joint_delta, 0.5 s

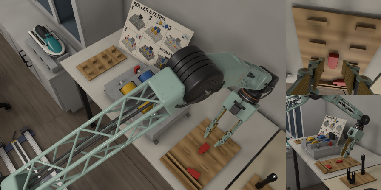R joints 13 62 66 -7 86 -10, 805 -222 66, -57 0 -82, 0 -100 0, 46. Torso joints 161. Camera 230 -343 1092, 39 41 -82, 75 -66 2

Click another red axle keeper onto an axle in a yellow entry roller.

R503500546501455507500
